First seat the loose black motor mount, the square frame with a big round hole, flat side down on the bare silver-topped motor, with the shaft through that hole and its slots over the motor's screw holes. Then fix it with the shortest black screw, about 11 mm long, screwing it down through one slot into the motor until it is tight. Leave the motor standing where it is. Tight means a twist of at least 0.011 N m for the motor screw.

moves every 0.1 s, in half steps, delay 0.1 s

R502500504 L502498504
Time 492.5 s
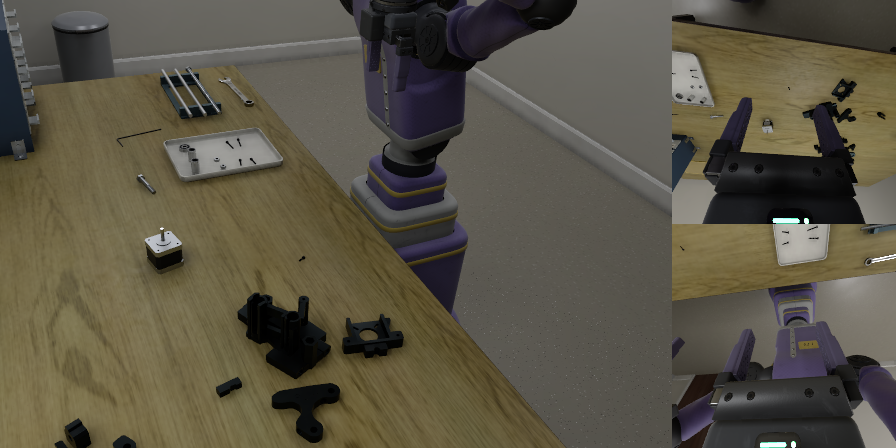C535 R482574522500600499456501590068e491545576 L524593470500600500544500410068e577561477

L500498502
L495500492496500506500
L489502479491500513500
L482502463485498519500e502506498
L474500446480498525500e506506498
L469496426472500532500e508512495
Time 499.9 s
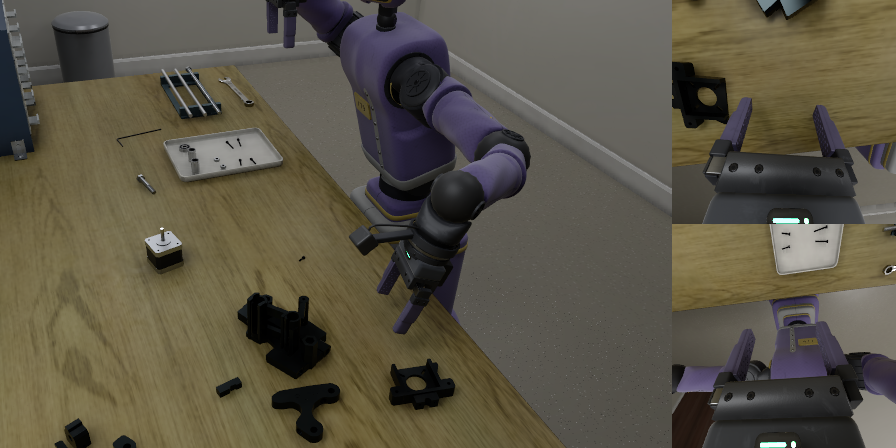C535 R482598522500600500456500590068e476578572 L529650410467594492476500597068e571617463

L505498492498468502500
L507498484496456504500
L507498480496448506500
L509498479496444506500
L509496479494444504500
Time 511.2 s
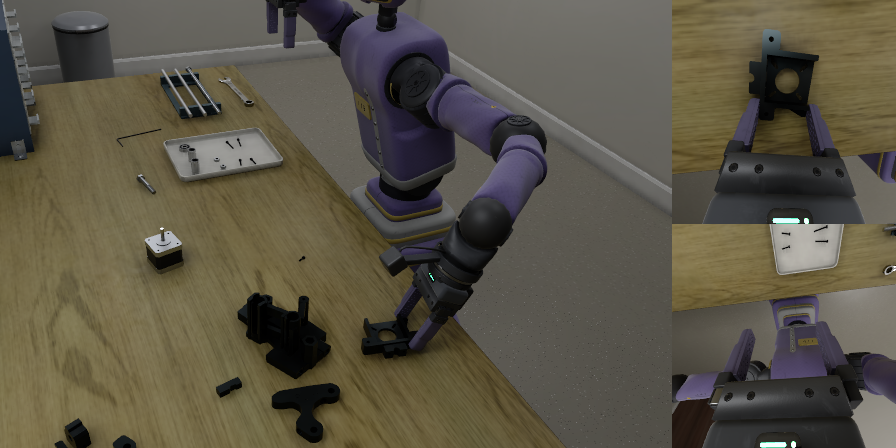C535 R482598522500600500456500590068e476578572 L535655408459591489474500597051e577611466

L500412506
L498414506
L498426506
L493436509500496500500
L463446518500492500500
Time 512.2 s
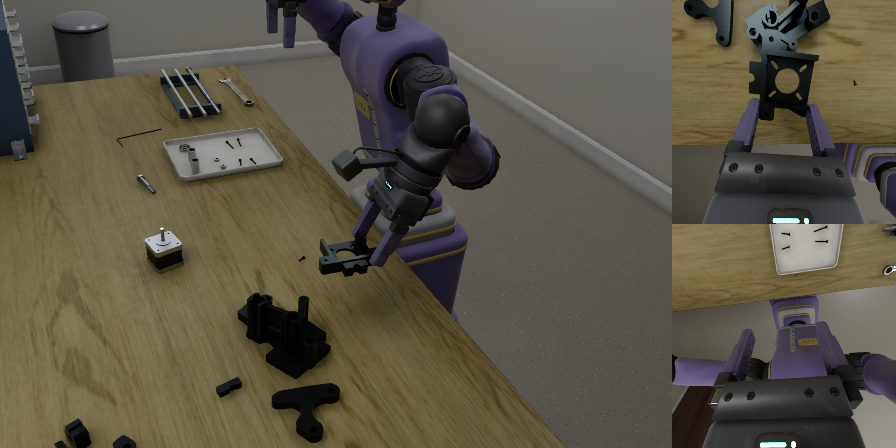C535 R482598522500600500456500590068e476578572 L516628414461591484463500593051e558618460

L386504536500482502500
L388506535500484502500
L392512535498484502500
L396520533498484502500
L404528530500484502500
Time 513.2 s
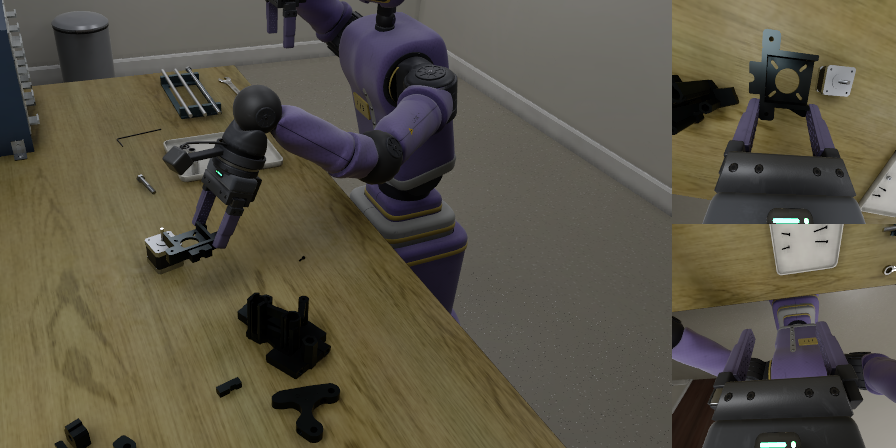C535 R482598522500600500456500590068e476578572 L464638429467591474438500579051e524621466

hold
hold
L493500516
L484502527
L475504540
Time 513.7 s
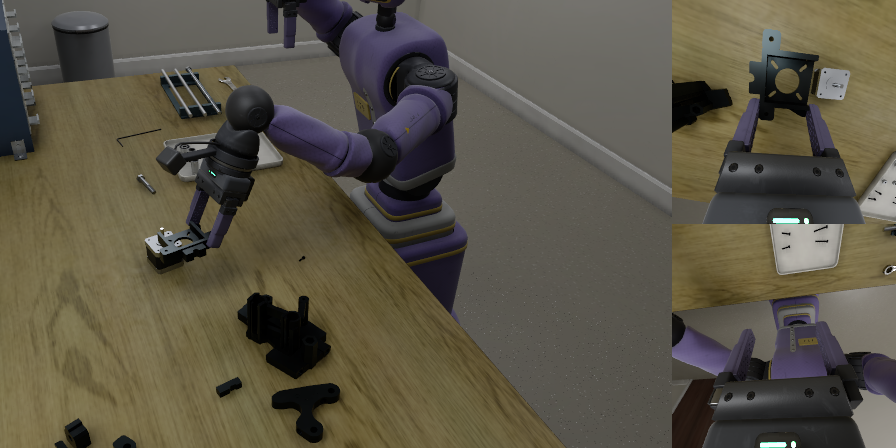C535 R482598522500600500456500590068e476578572 L462638431467591474438500579051e522621467

L467504548
L463504553500500502500
L467504548
L478504535
L489506521
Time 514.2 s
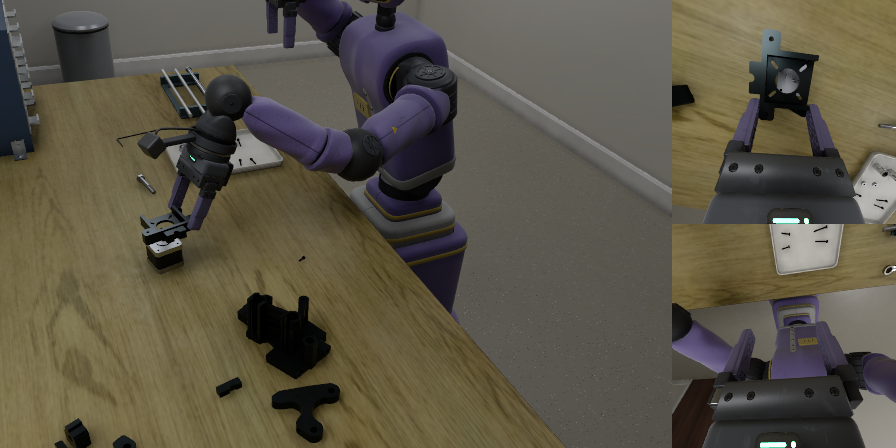C535 R482598522500600500456500590068e476578572 L452640444466590474438499578051e516623471

L497514510500500500500
L500520506
L502524504
L502524504
L502518504
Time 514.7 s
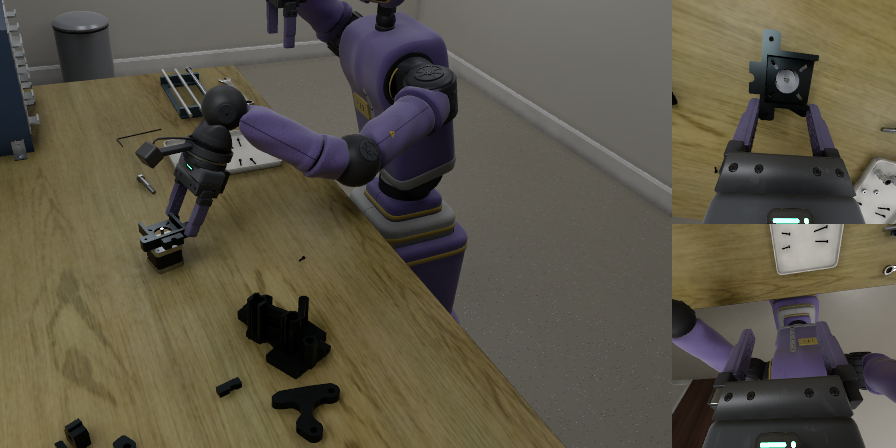C535 R482598522500600500456500590068e476578572 L452645445466591474438499578051e517626471

L504510502
hold
L502498504
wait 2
L502500502
L502502502
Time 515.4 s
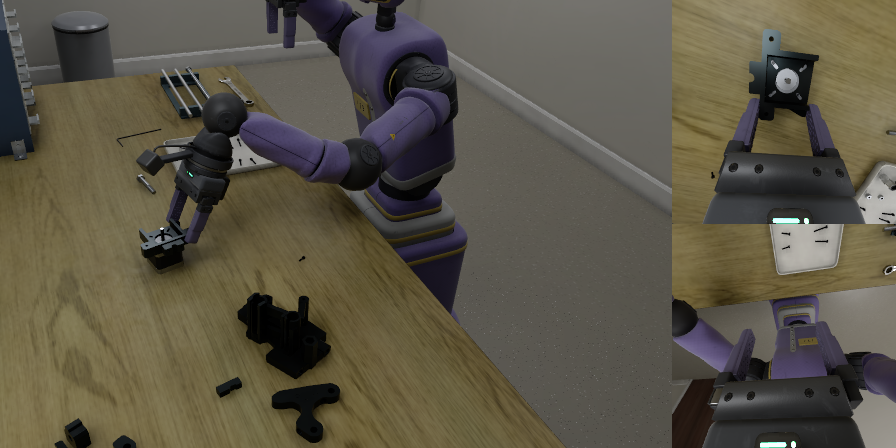C535 R482598522500600500456500590068e476578572 L452648445466591474438499578051e517628471

L502502502498498500500
L502502502
L502504502
hold
hold
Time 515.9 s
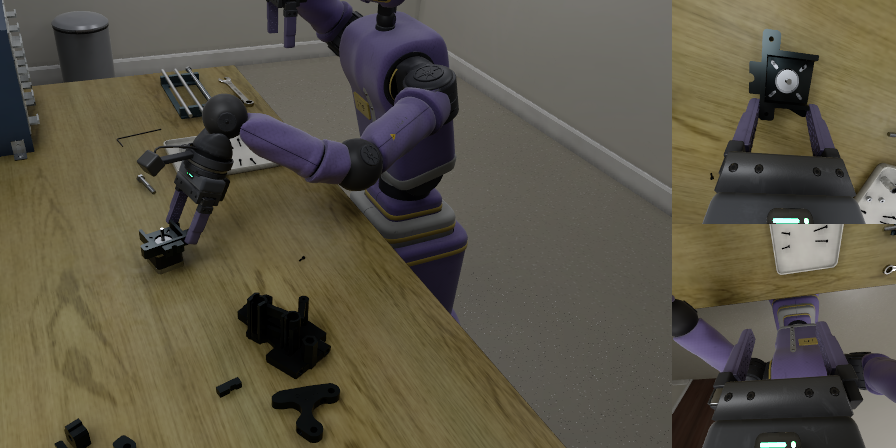C535 R482598523500600500456501590068e476578572 L452648444466590473437500578051e517628471

hold
L500504500
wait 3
L502498502500500500500
hold
L502498504
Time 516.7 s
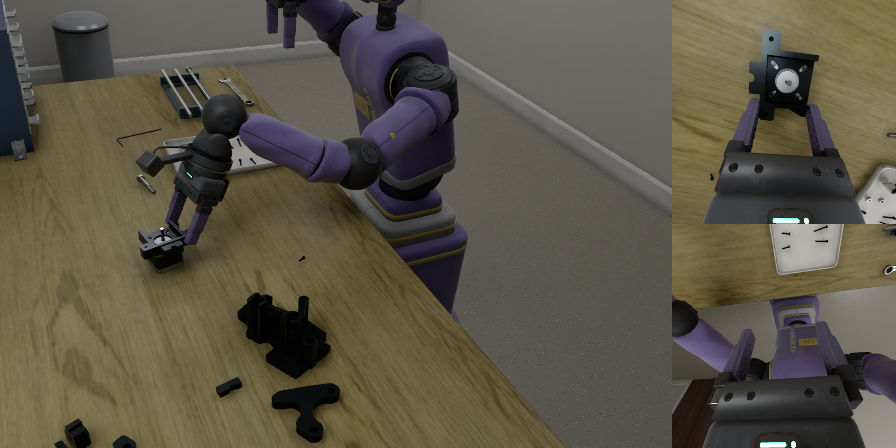C535 R482599522501600500456500590068e476578571 L451648444466590473437500578051e517628471

hold
R502498506
hold
hold
hold
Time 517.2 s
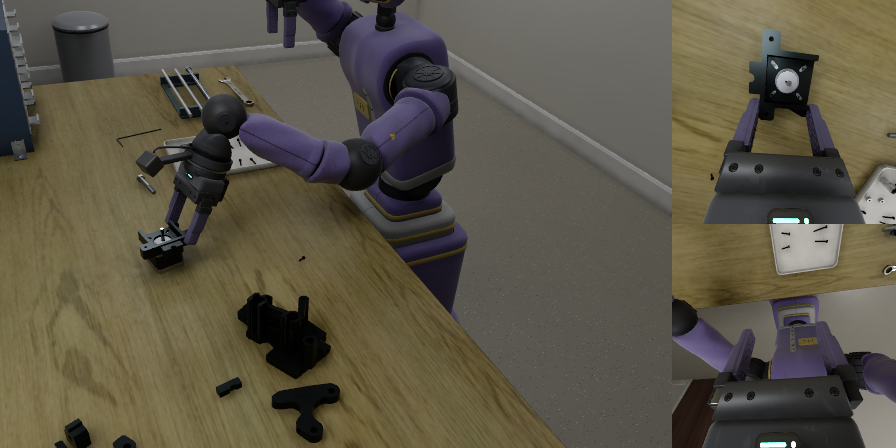C535 R482598523500600500456500590068e476578572 L451648444466590473437500578051e517628471

hold
L502498504500500500511
hold
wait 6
L504492504
L506482504
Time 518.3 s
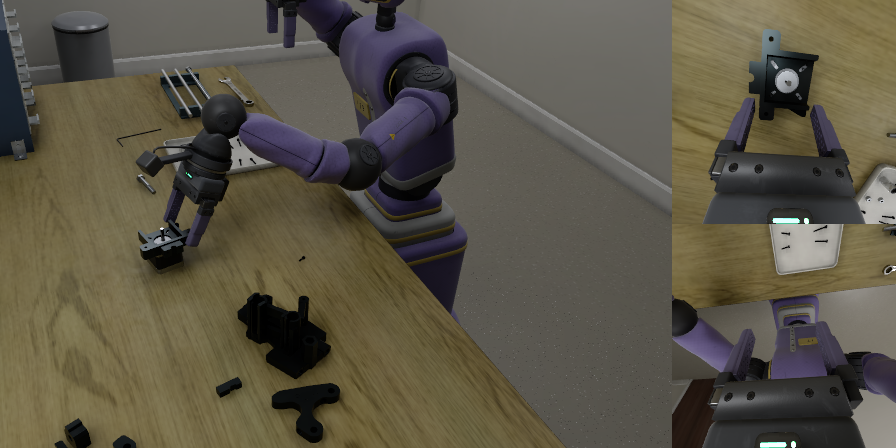C535 R482598523500600500456500590068e476578572 L451647444466590473437500578062e517627471

L507464508
L509448509
L511442509
L509444509
L507458508
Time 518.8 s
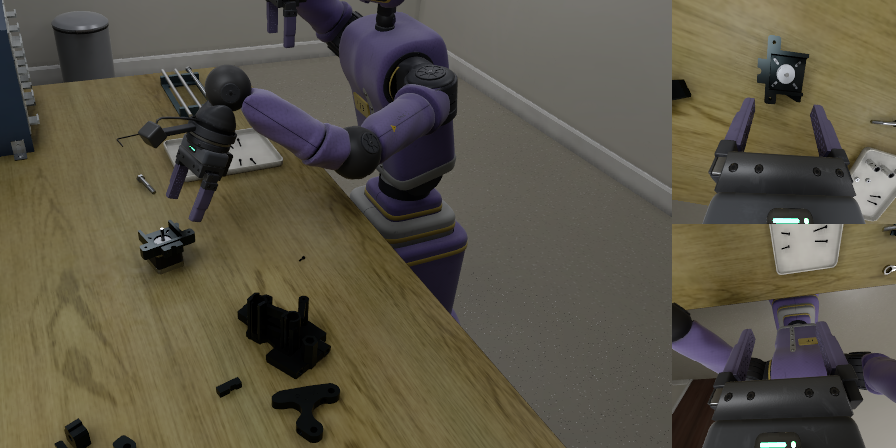C535 R482598523500600500456500590068e476578572 L453634445466590473437499578062e516621471

L506474506
L504486506
hold
hold
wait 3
L502498502
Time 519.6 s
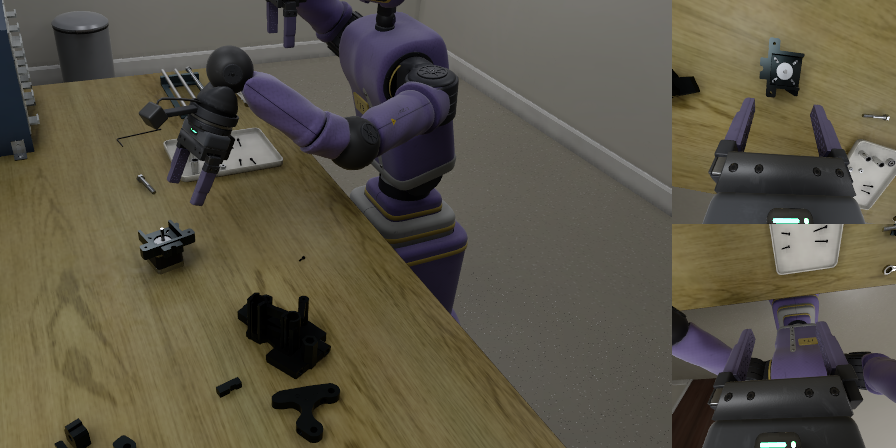C535 R482598523500600500456500590068e476578572 L454631446466590473437500578062e516618471

hold
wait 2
L502498504500502500500
L499496508502502502500
L493494514504502506500e500490500
L489490521507504508500e502488500
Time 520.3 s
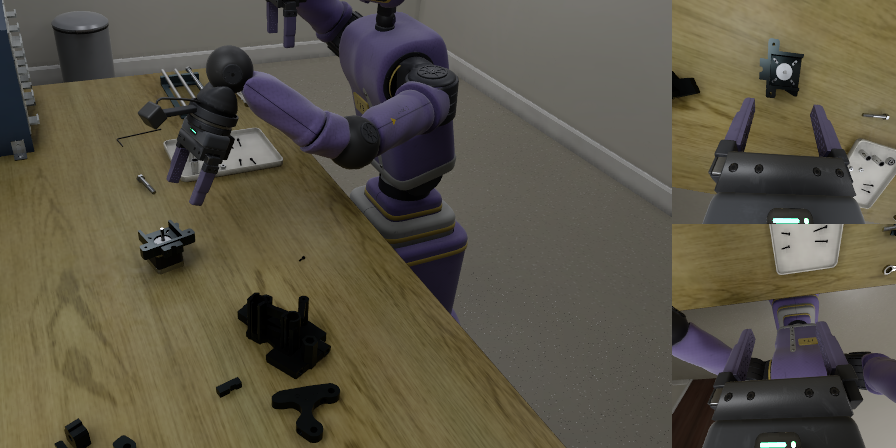C535 R482598523500600500456500590068e476578572 L453631447465590475438498579062e516617471

L486486527509504511500e498486500
L482486533513506513500e498490502
L481484541517506515500e500486500
L479480547519506517500e502480498
L479478553525506516500e504480500
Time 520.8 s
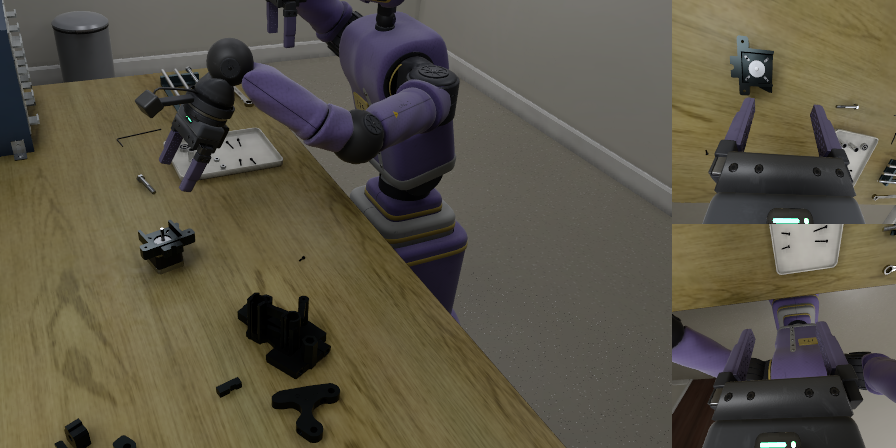C535 R482598523500600500456500590068e476578572 L448628454455588486442484580062e517615470

L482478561531506516500e504482500
L484476567537504516500e506484500
L489472571543502515500e506482498
L493468573549498513500e512476495
Re498506494 L497466572557496508500e512476497
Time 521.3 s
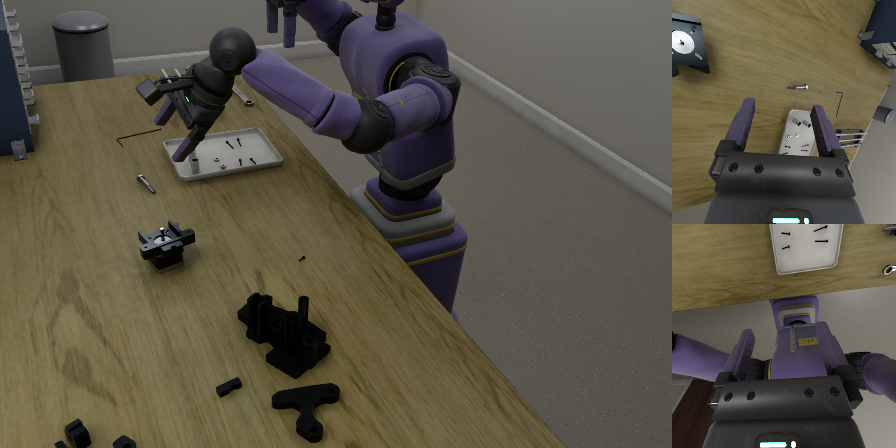C535 R482598523500600500456500590068e476578572 L443621472442579518450448569062e521608469

Re498504496 L503462570562492504500e512478497
Re498504496 L504456568568488502500e514480497
L506450560576484497500e514482497
L507444546582478493500e518480497
L506438530589474488500e518480497
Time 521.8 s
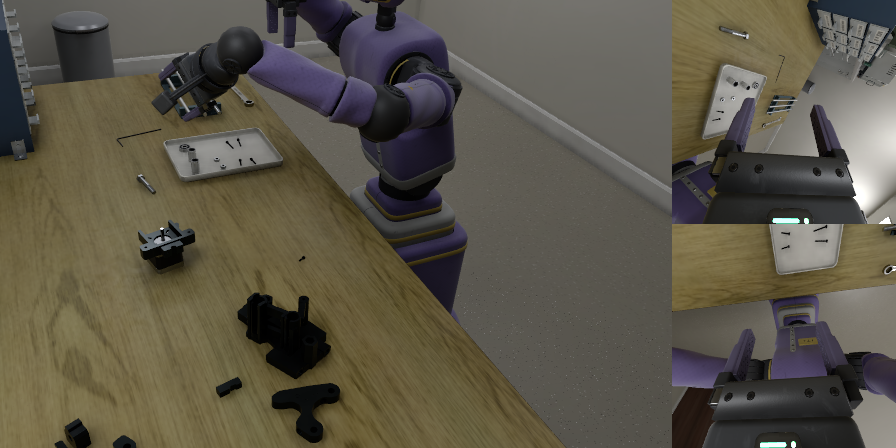C535 R482598523500600500456501590068e476578572 L443611488437558552446420525062e526603467

L503434512593468484500e520484497
L499434492597464480500e522484497
L496440474604462473500e522484499
L494450466610464465500e518486501
L491462458617466456500e512488501
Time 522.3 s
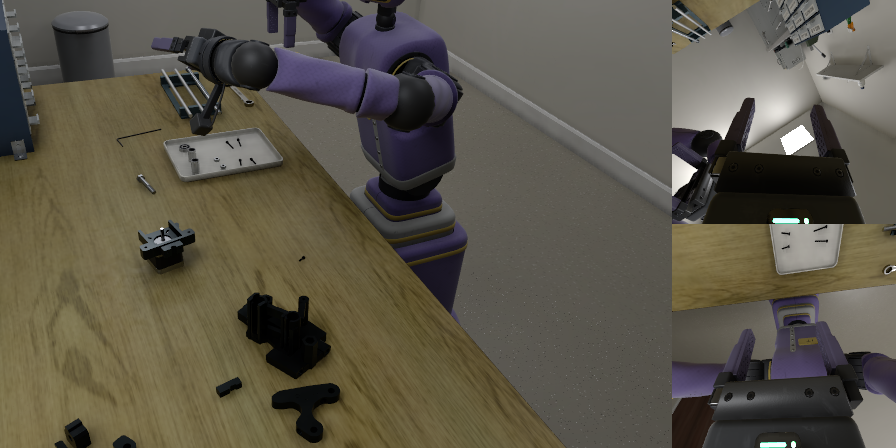C535 R482598523500600500456500590068e476578572 L443594488424515564439449439062e534597466

L490472439620460460500e516486501
L483478399597442480500e518492499
L485494365556424494500e514504495
L498520354527416490500e513514491
L517546363517420477500e514514493
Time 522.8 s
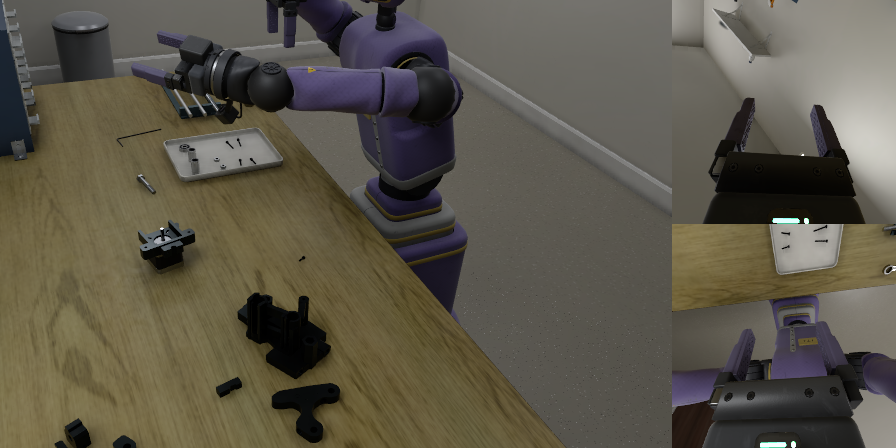C535 R482598523500600500456500590068e476578572 L439589459401492513484540410062e542596465

L538568379514428463500e512514493
L554588402515438453500e512516493
L565602428518448445500e510516493
L575606455520460439500e510512495
L585606480522472434500e508506497
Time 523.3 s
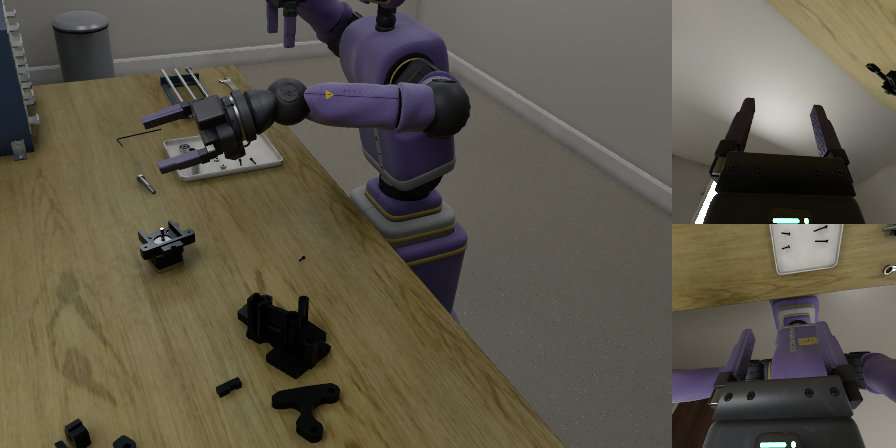C535 R482598523500600500456501590068e476578572 L449609432413529460549545425062e546599463

L588600502526482434500e508508497
L588590520528492436500e504512496
L586576532528500438500
L585562543528506444500
L579548547529512450500
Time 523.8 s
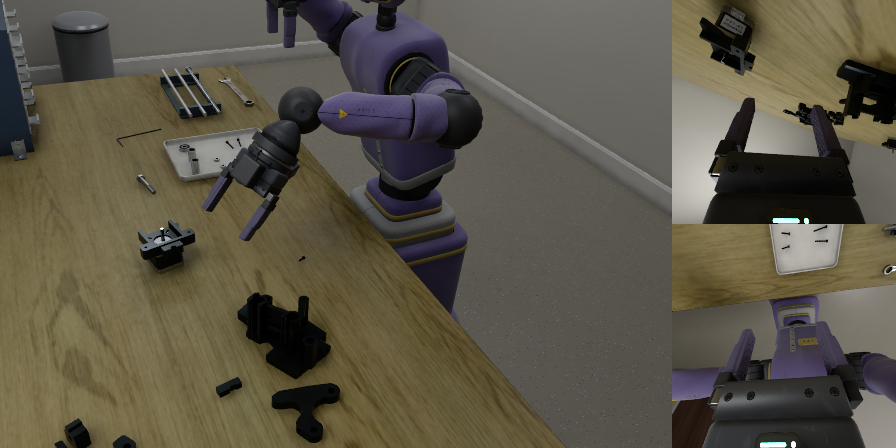C535 R482598523500600500456500590068e476578572 L475637434457584466580518443062e552602462

L571536547527514454500
L563526546525516460500
L557516540522516466500
L548510535518514473500
L538504530517512479500
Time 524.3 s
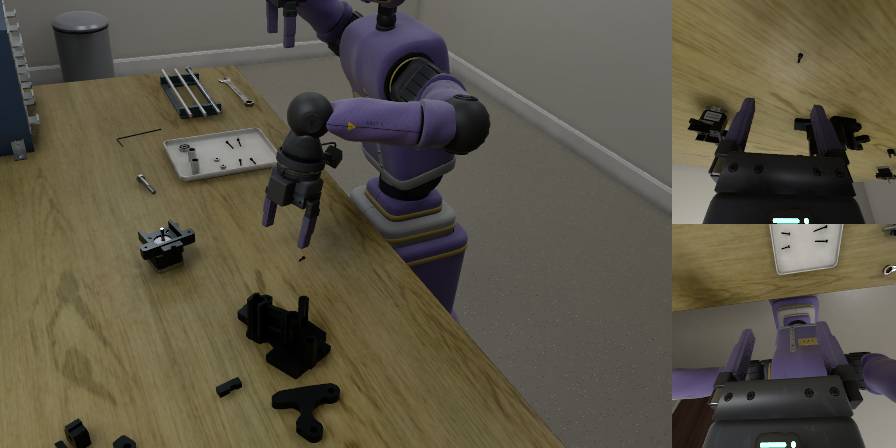C535 R482598523500600500456500590068e476578572 L492646444487599489577503436062e554603462

L528500524513510485500
L519500515507508489500
L511500507
hold
L500496504500500500500
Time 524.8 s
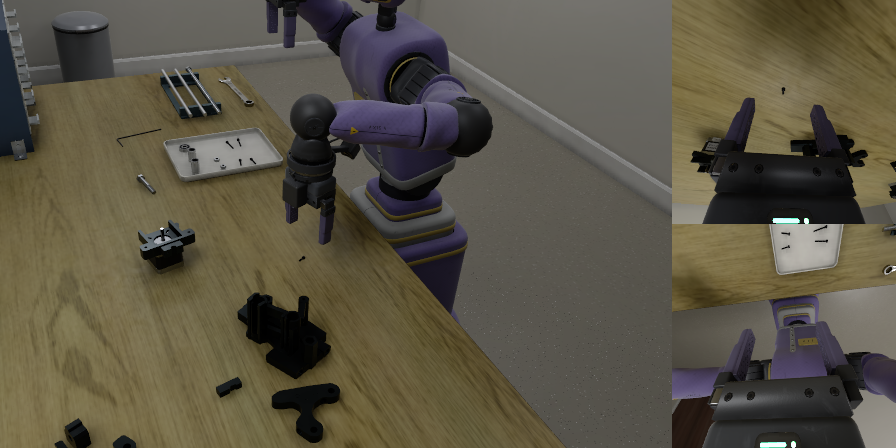C535 R482598523500600500456500590068e476578572 L499647449500600500572500431062e554604462

hold
hold
hold
L502508502500498500460
L502518502500496500460
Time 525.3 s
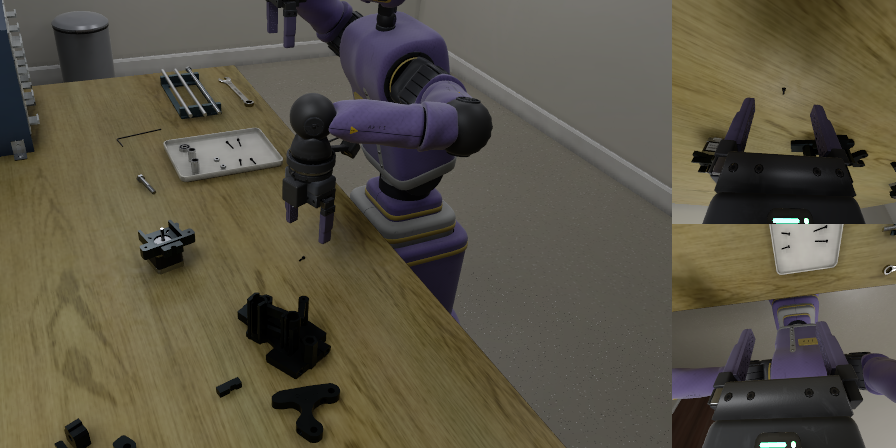C535 R482598523500600500456500590068e476578572 L499648449500600500573500431062e554604462

L502528504500492500460
L502536504500492500470
L502534502500494500500
L502530504500494500500
L502522504
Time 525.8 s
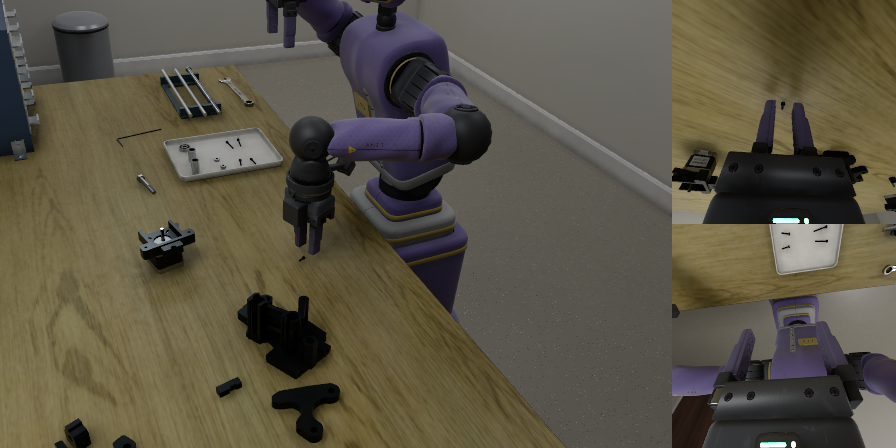C535 R482598523500600500456500590068e476578572 L499657449501600500577500436018e555607461

L500514502
L500506502
L502502504
L502500504
hold
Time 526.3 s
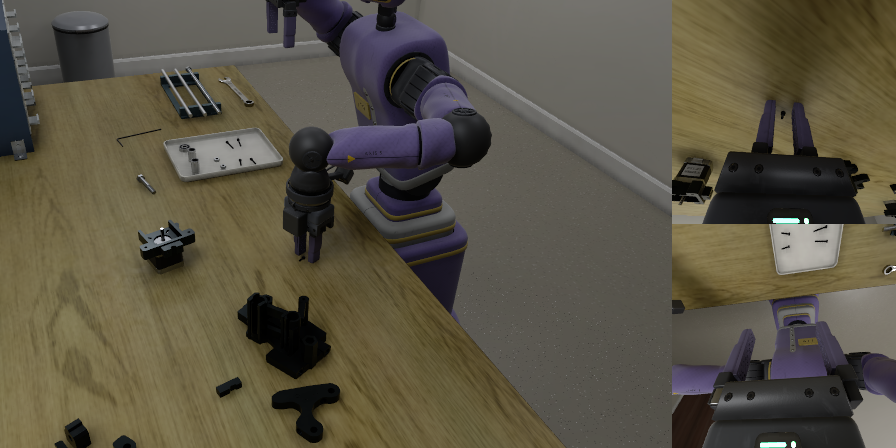C535 R482598523500600500456500590068e476578572 L499659449500600500577500436018e555608461

hold
L500498502
hold
hold
hold
L502498502500500500482
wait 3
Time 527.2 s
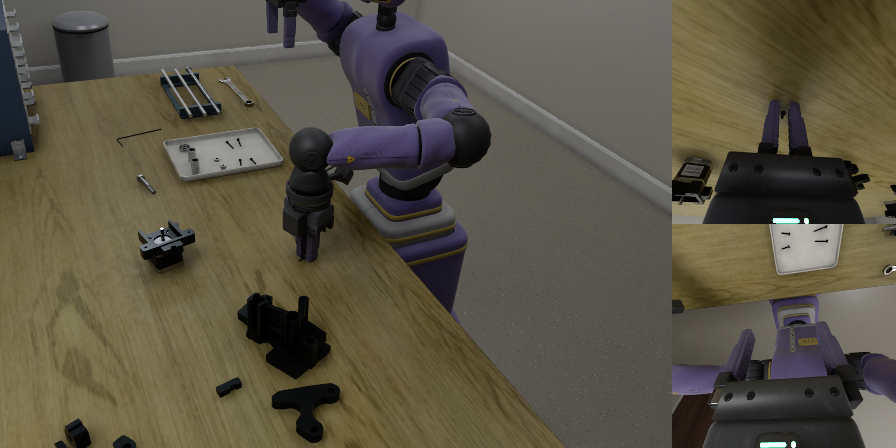C535 R482598523500600500456500590068e476578572 L499659449500600500577500436004e554608461

hold
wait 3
L500484502
L500468502
L500452504500506500500
L496442504502512498500
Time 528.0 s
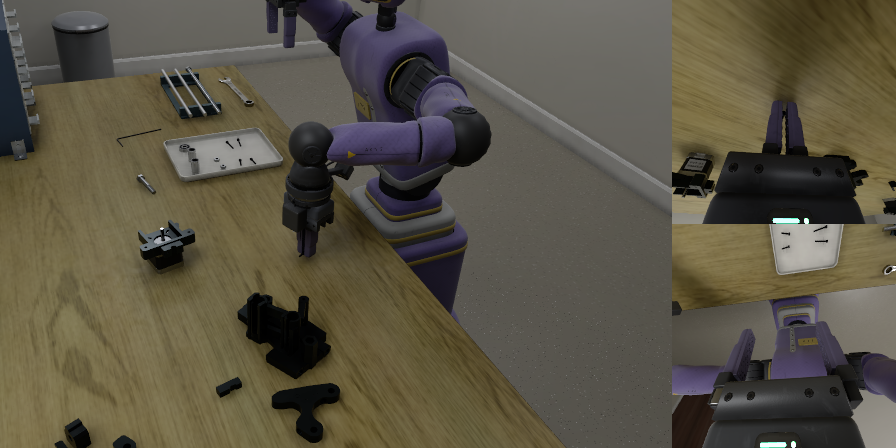C535 R482598523500600500456500590068e476578572 L499656449500600500577500436004e554607461

L488450505504528496500
L482466505505544492500
L478478503505554490500
L476484504505560490500
L474486504505562488500
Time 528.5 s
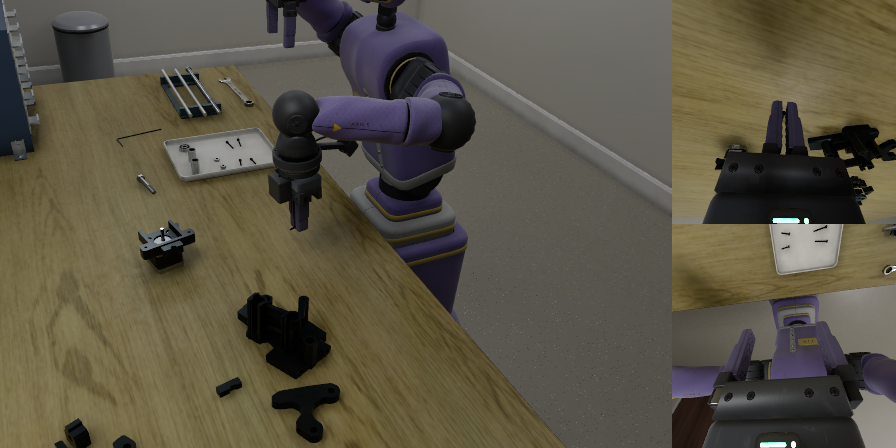C535 R482598523500600500456500590068e476578572 L495645449507600504553499415004e547602462

L474486504505562486500
L476486504503562486500
L476486504499562488500
L474486502497562488500
L474486502497564486500
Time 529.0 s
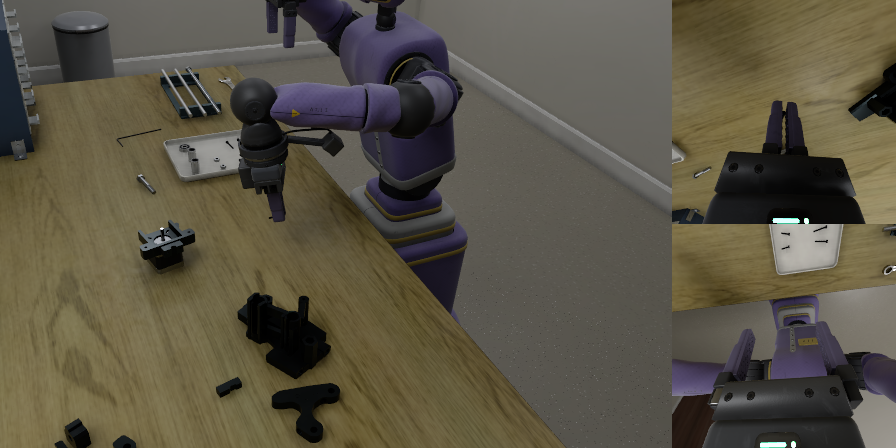C535 R482598523500600500456500590068e476578572 L488641449521598499496500400004e532600466

L474486500495564486500e452490525
L474484500493562488500
L474484500493562488500
L474486500491562489500
L472486500489562491500
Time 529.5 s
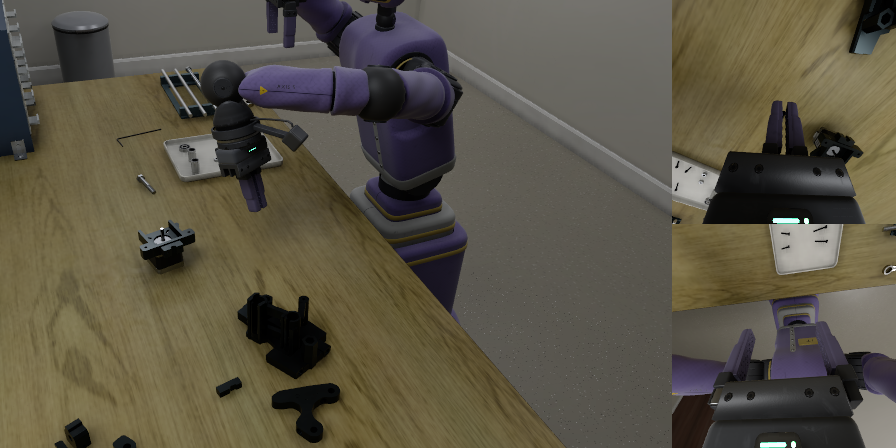C535 R482598523500600500456500590068e476578572 L480638449527594480439500421004e522597471

L470484498488562493500
L470484498488562493500
L468486500488562495500e495490508
L466488500482560497500
L462490498476558498500
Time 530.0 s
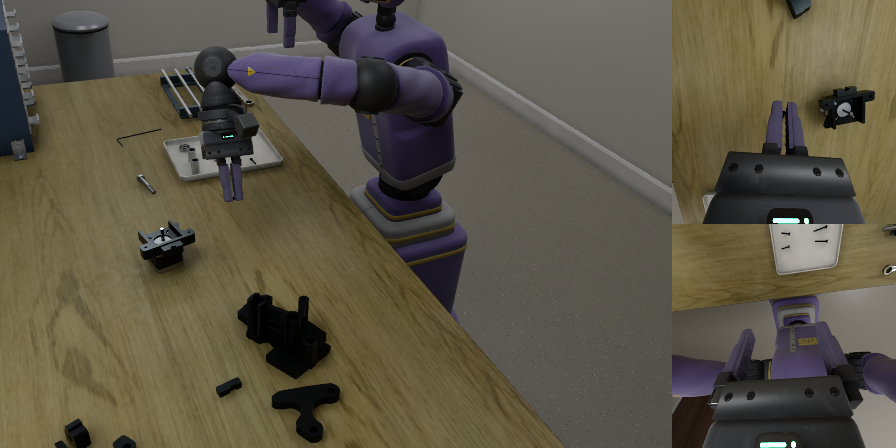C535 R482598523500600500456500590068e476578572 L469634448512588454403500474004e521594474

L456492499468554498500
L450496499462550500500
L446496500460548507500
L446496500459548511500
L446496502459548513500
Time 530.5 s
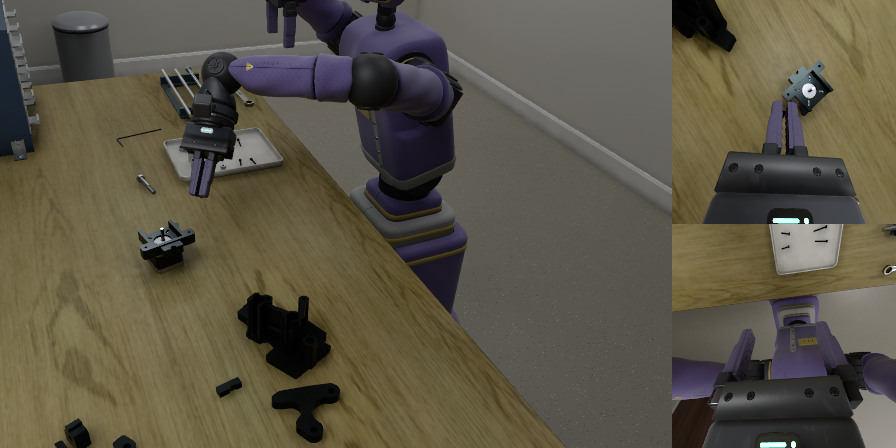C535 R482598523500600500456500590068e476578572 L455632447481567428403499524004e520595474

L444498502461548517500
L444496504463548520500
L446498506467546522500
L458506505473538520500e501536486
L472516506481528515500e499542486
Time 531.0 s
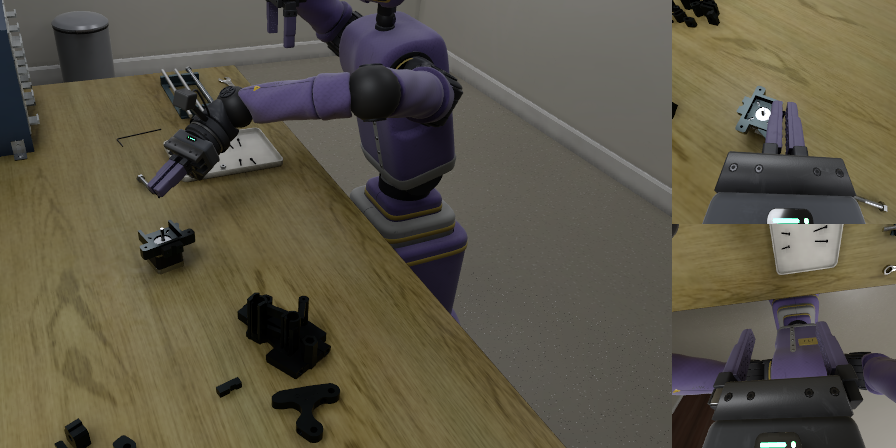C535 R482598523500600500456501590068e476578571 L440632447440534428423500564004e522600470

L486528505491514509500e495546488
L496532502496504504500
L502528500
L502518502
hold
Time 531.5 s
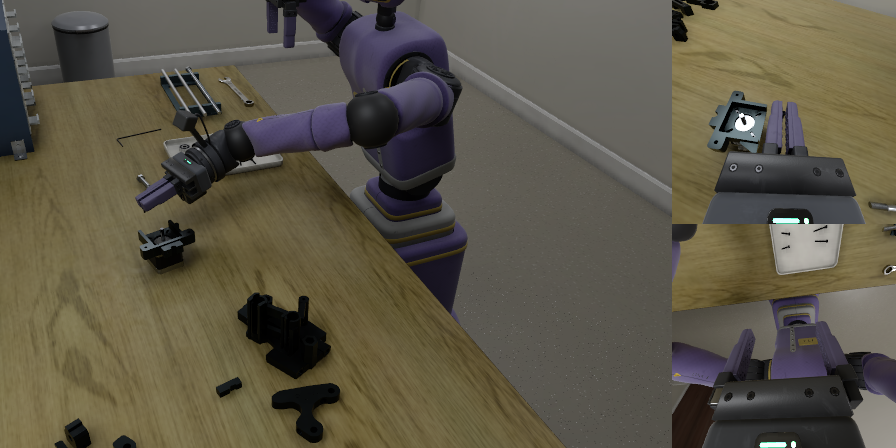C535 R482598523500600500456500590068e476578572 L437640448431526432430500571004e521608469

L502500502
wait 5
L502496502
hold
hold
hold
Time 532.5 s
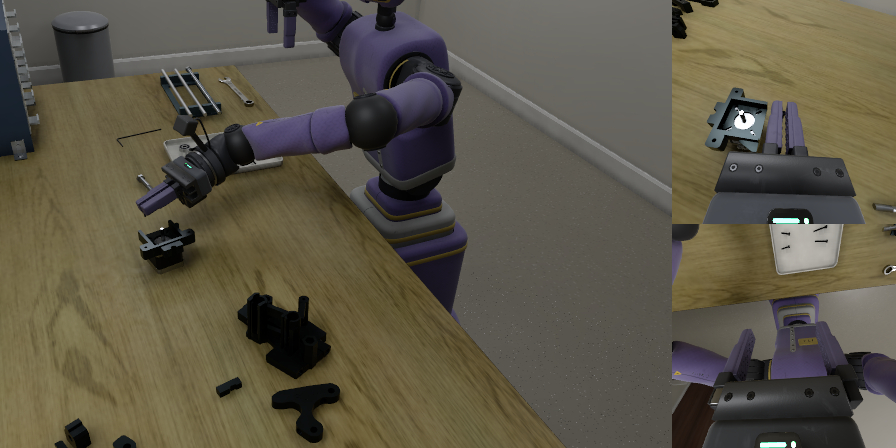C535 R482598523500600500456500590068e476578572 L437640447431526432430500571004e521608469

L506498494
L509498483
L512498473498500502500
L514500469
L512504475498500502500
